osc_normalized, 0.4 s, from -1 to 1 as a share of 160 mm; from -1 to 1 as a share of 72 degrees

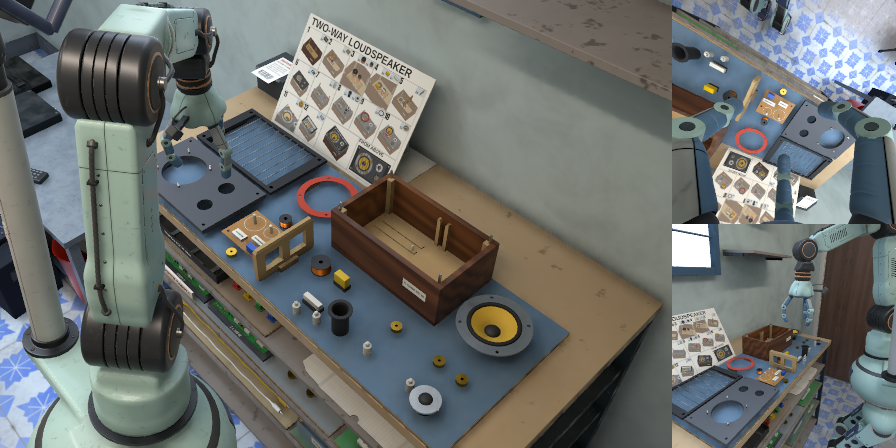R 283 254 312, 0 0 -100, 0 100 0, 91, tips 0 -59 147, 44 26 147, -44 26 147. Base. Camera -233 -644 1115, 49 52 -70, 73 -68 0

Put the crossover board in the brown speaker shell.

[0.102, 0.043, -0.160, 0.000, 0.000, 0.000, 0.17, 0.000, 0.069, 0.000, -0.080, -0.044, 0.000, 0.080, -0.044, 0.000, 0.000, 0.000, 0.000]
